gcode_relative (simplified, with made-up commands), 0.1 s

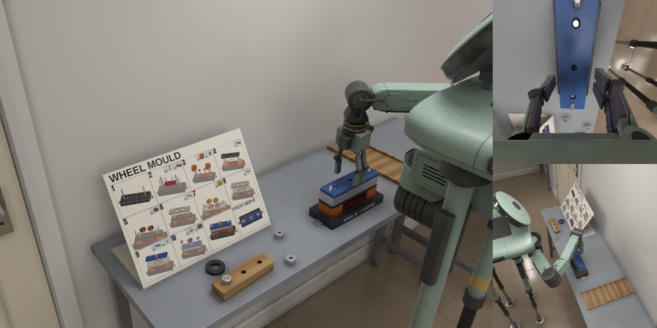R 521 -84 135, 0 0 -100, -100 -5 0, 66. Base. Camera -223 896 865, 67 -54 -50, -62 -78 0

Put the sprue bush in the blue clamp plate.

G91 G1 X-2.9 Y23.1 Z0.5 A0.0 B0.0 C2.8 S59.9
